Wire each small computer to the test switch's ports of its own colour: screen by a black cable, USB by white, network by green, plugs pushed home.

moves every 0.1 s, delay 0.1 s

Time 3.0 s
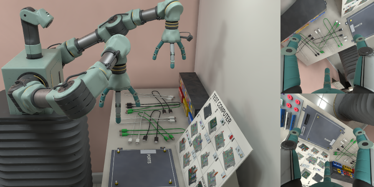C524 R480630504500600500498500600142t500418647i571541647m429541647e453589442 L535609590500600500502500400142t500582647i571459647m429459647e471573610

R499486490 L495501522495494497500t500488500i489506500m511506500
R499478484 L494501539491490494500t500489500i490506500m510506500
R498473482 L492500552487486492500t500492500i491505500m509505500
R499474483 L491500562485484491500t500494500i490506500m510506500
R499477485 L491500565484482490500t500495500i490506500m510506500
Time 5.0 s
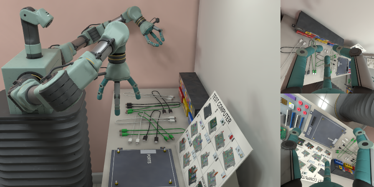C524 R480617494500600500498500600142t500418647i571541647m429541647e445582438 L529612683567563460552422465028t500526646i518490646m482490646e427604697

L497499516496495497500t500491497i492504496m508504496
L499498507t500502502i507496503m493496503
Lt500500501i500500501m500500501
L499498500t500495498i493504497m507504497
Lt500500501i505497502m495497502
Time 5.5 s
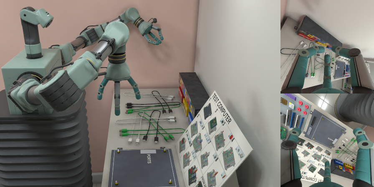C524 R480617494500600500498500600142t500418647i571541647m429541647e445582438 L528612689571558461551419472020t500522645i514492645m486492645e424607699

hold
Li508495503
hold
R498499499 L498498498
R497498498 L497497497
hold
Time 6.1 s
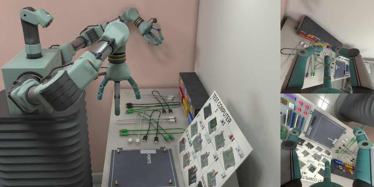C524 R480617494500600500498500600142t500418647i571541647m429541647e445582438 L528612689571558461551419472027t500522646i519489646m481489647e424607699

hold
hold
hold
hold
L499498498e501496499
Le500493499
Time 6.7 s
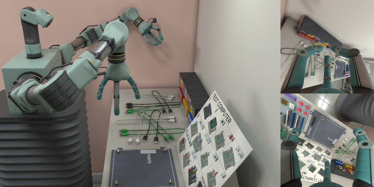C524 R480617494500600500498500600142t500418647i571541647m429541647e444582438 L528611689571558461551419472028t500522646i519489646m481489647e423607699

Le498489499
Le498489499
Le498488499
R499499499 Le498488499
Le499488499
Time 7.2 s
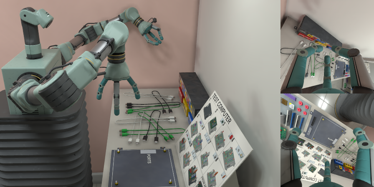C524 R479617494500600500498500600142t500418647i571541647m429541647e444582438 L528611688571558461551419472028t500522646i519489646m481489647e422603699

Le498487498
hold
hold
hold
L499498499
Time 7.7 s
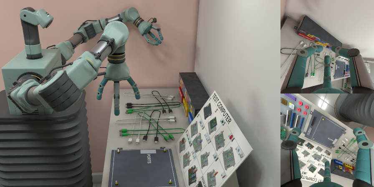C524 R480617494500600500498500600142t500418647i571541647m429541647e444582438 L528611688571558461551419472028t500522646i519489646m481489647e420599699

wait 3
R499500499 L498499499
R499504499e501504501 L498503499e502504499
R499509499e501509501 L498508499e502509499
R498515499e501516501 L499514499e503515499
R499519499e501521501 L499518499e503520499
R499524499e502526501 L499523499e503525499
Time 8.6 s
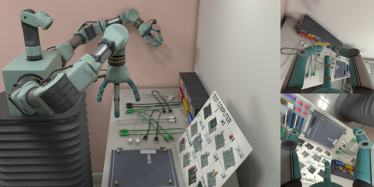C524 R480620494500600500498500600142t500418647i571541647m429541647e444585438 L528614688571558461551419472028t500522646i519489646m481489647e420601699

R499529499e502529500 L499528499e502528500
R499530499e502530499 L499530499e502528500
R499528499e502527500 L499527499e502526500
R499524499e501525501 L499522498e502524499
R498524499e501525501 L498522498e502525499
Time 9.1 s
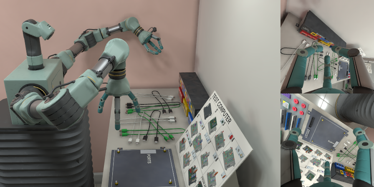C524 R480632494500600500498500600142t500418647i571541647m429541647e445597438 L528627689571558461551419472028t500522646i519489646m481489647e420613699

R498525499e501526501 L498524498e502525499
R498524499e501526501 L499524499e503525499
R499524499e502526501 L499524499e503525499
R499523499e502525501 L499522499e503524499
R499524499e502524501 L499522499e502524499
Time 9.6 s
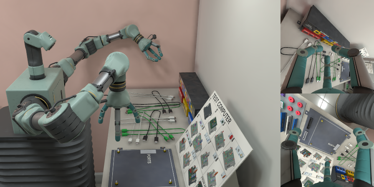C524 R479642494500600500498500600142t500418647i571541647m429541647e444608438 L528637688571558461551419472028t500522646i519489646m481489647e420624699

R499521499e501522501 L499520499e503522499
R499521499e501522501 L499520499e503522499
R499521499e501523501 L498521499e502522499
R499522499e501524501 L499521499e502523499
R499522499e501524501 L499522499e503523499
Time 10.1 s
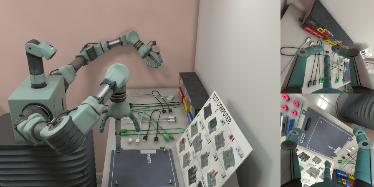C524 R480653494500600500498500600142t500418647i571541647m429541647e445618438 L528648688571558461551419472028t500522646i519489646m481489647e420634699

R499523499e501524501 L499522499e503524499
R499523500e501524501 L499522499e502524499
R499524500e501525501 L498522499e502524499
R499525499e501526501 L499524499e502525499
R499526499e501527501 L499525499e502526499
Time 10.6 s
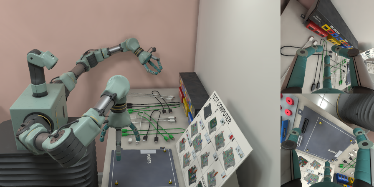C524 R480664494500600500498500600142t500418647i571541647m429541647e445628438 L528658688571558461551419472028t500522646i519489646m481489647e420644699

R499527499e501528500 L499526499e502527499
R499526499e501527501 L499525499e502527499
R499526499e501527501 L499525499e502527499
R499524499e501526501 L499523499e503526499
R499520499e501524502 L499520499e503524498
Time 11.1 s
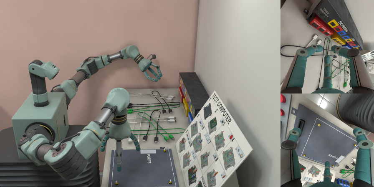C524 R480675494500600500498500600142t500418647i571541647m429541647e444640438 L528670688571558461551419472028t500522646i519489646m481489647e420656699

R499515499e501519502 L499514499e504520498
R499509499e501513502 L499508499e503513498
R499504499e501506501
hold
hold
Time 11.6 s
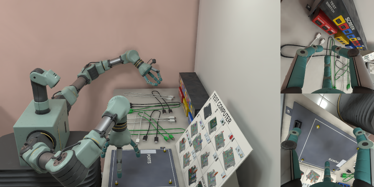C524 R480682494500600500498500600142t500418647i571541647m429541647e444648438 L528676688571558461551419472028t500522646i519489646m481489647e420664699

L499500499
hold
hold
L501506497500499500500
L503513495
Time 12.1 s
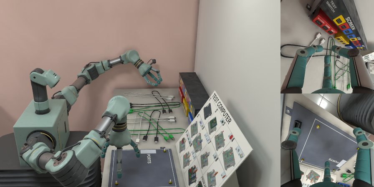C524 R480682494500600500498500600142t500418647i571541647m429541647e444647438 L528677688571558461551419472028t500522646i519489646m481489647e420664699

L507522492
L509527491500499500500
L511526491
L511522492
L509513493
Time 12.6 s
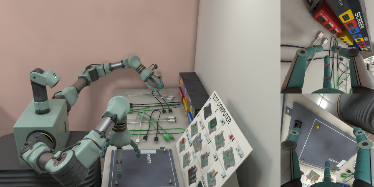C524 R480682494500600500498500600142t500418647i571541647m429541647e444648438 L531686686572559462552419473028t500522646i519489646m481489647e421667699

L506508495
L503503497
hold
hold
hold
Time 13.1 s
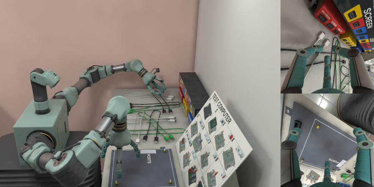C524 R480682494500600500498500600142t500418647i571541647m429541647e444648438 L534690684572559462552419473028t500522646i519489646m481489647e423668698

L505500495501498500500
L513503490501497500500
L521506484500496500500
L524508482500496500500
L522508485500496500500
L516508488500497500500
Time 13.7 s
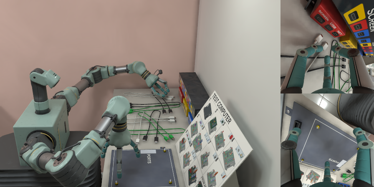C524 R480682494500600500498500600142t500418647i571541647m429541647e444648438 L539692681573559465553419474028t500522646i519489646m481489647e428668696

R498499500 L510509493500498500500
L504509496
L500506497
L498503496
L497501495i502498501
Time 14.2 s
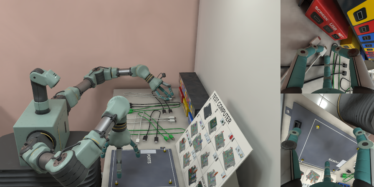C524 R479682494500600500498500600142t500418647i571541647m429541647e444648438 L545696677574559467554419476027t500522646i518490646m481489647e431669694

L496500493
L494499491
L494500491i500497501
L496503495
L498507499t500496500i500497501m503502500
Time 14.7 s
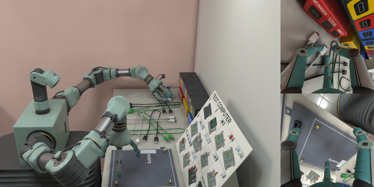C524 R479682494500600500498500600142t500418647i571541647m429541647e444648438 L544697674574559467554419476028t500522646i520491646m481489647e430669695

L500507501t500497499i495502498m504503498
Lt500489495i486508493m514507493
L500504500t500482491i476512486m523511486
L500502500t500482490i476512485m524510485
Lt500490495i479509487m522507488
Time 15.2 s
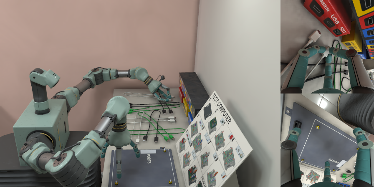C524 R479682494500600500498500600142t500418647i571541647m429541647e444648438 L544699674574559467554419476009t500510642i513496643m486498643e430670695

Lt500498500i485504493m516502494
Lt500493496i479508487m522505488
Lt500489494i475510484m525507484
L500498500i474510483m526507483
L500495500
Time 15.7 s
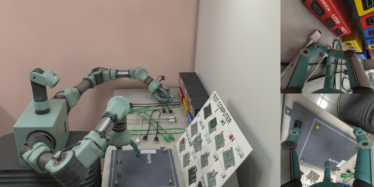C524 R479682494500600500498500600142t500418647i571541647m429541647e444648438 L544700674574559467554419476006t500506641i513497643m487500643e430670696

L499490500t500489493i474510483
L499485499m527508483
L499481499
L499479499
L499481499
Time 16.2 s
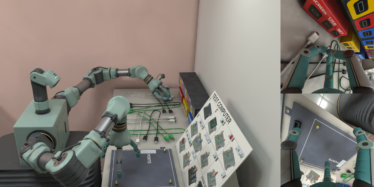C524 R479682494500600500498500600142t500418647i571541647m429541647e444648438 L544696674574559467554419476005t500506641i513497644m487500643e430668695

hold
hold
hold
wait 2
L501498502500495500500e501493498
L503499506501488500500e500493499
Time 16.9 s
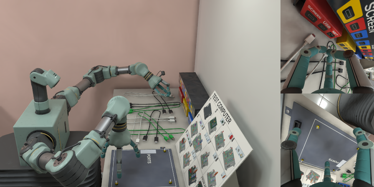C524 R479682494500600500498500600142t500418647i571541647m429541647e444648438 L544692674574559467554419476005t500506641i513497644m487500643e430667695

L506500510501481501500e501489497
L508501511501476501500
L509502511501476501500
L511502508501480500500
L514504506500487500500
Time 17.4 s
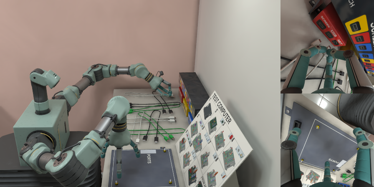C524 R479682494500600500498500600142t500418647i571541647m429541647e444648438 L547693679579560488560420490005t500506641i513497644m487500643e430663694

L517506504
L515507503
L511506501
L506502500
hold
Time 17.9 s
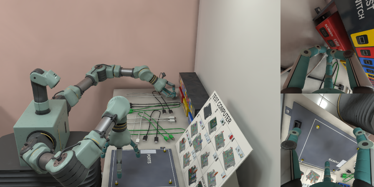C524 R480682494500600500498500600142t500418647i571541647m429541647e444648438 L553695681580561497560420497005t500506641i513497644m487500643e436662690

hold
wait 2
L500498500
L501497500
L502497500
L503497499
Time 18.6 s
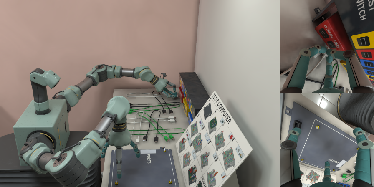C524 R479682494500600500498500600142t500418647i571541647m429541647e444648438 L555696682580560497560420497005t500506641i513497644m487500643e437662690

L503498499
L503498499
L504499500
L504499500
hold
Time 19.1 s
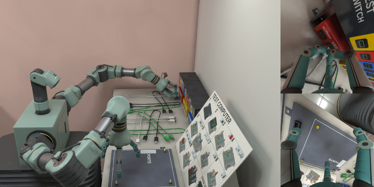C524 R479682494500600500498500600142t500418647i571541647m429541647e444648438 L556696681580560497560420497005t500505641i513497644m487500643e439662689

L504500500t500490494i474512482
hold
hold
hold
L499501500
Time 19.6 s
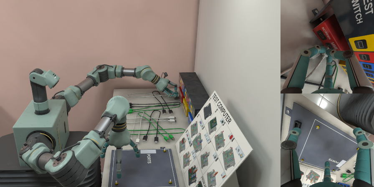C524 R479682494500600500498500600142t500418647i571541647m429541647e444648438 L556695681580561497560420497004t500505640i512497644m487500643e439662688

L496501500
L496500500
L496499501
L498498501i474511482
L500498500
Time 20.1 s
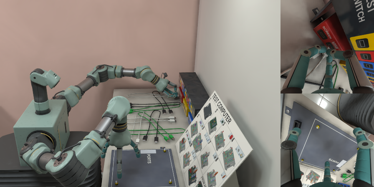C524 R480682494500600500498500600142t500418647i571541647m429541647e444648438 L556696681580560497560420497005t500505641i513497644m487500643e438662689

L502498500
L502498500
L502498500
L502498500
L503499499m527507482
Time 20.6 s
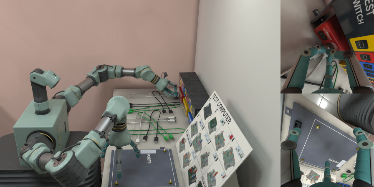C524 R479682494500600500498500600142t500418647i571541647m429541647e444648438 L556695682580560497560420497005t500505641i513497644m487500643e439662689

L504500499
Li474512482
L503500499
hold
Lm528507482
hold
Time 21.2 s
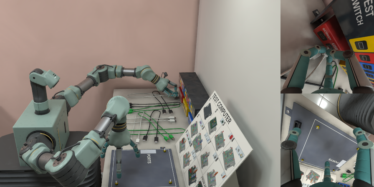C524 R479682494500600500498500600142t500418647i571541647m429541647e444648438 L556695682580561497561420497004t500505641i512496644m487500643e439662689

hold
L500500499
L497500498
L496500498
L496499497
L498498498
L500497499
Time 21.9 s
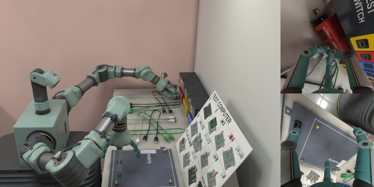C524 R480682494500600500498500600142t500418647i571541647m429541647e444648438 L556696681580560497560420497005t500505641i513497644m487500643e438662689

L501497499
L502498499
L502499498
L502499498
L503499499
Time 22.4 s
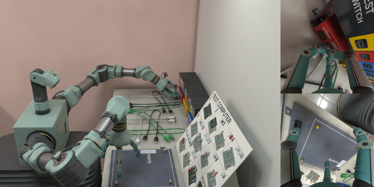C524 R479682494500600500498500600142t500418647i571541647m429541647e444648438 L556695681580560497560420497004t500505641i513497644m487500643e439662689

L503499500
L503499500
Li474513482
hold
hold
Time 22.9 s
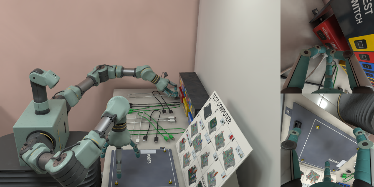C524 R479682494500600500498500600142t500418647i571541647m429541647e444648438 L556695681580561497561420497004t500505641i512496644m487500643e439662689

L499500499
L497500499
L496501499
L496501498
L498500498
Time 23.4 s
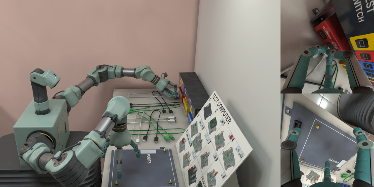C524 R480682494500600500498500600142t500418647i571541647m429541647e444648438 L556696681580560497560420497005t500505641i513497644m487500643e439662689

L500499499i474512481
L502498499
L502499499
L502499499
L502500499
